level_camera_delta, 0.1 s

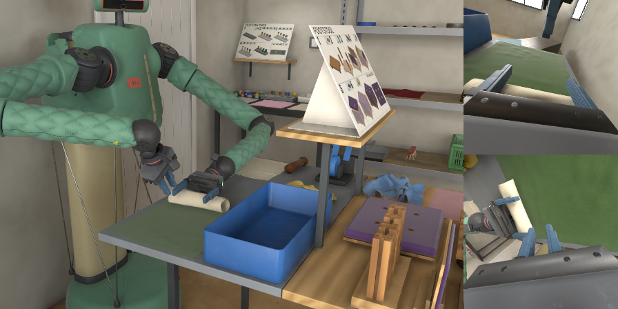R -176 474 1243, 25 87 43, -43 50 -75, 22. L -124 536 1336, -49 17 -85, -87 0 50, 110. Base. Camera 1385, 1 28 96, 100 -2 0

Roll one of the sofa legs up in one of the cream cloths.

R500500500 L492504486500500500500 B500500500
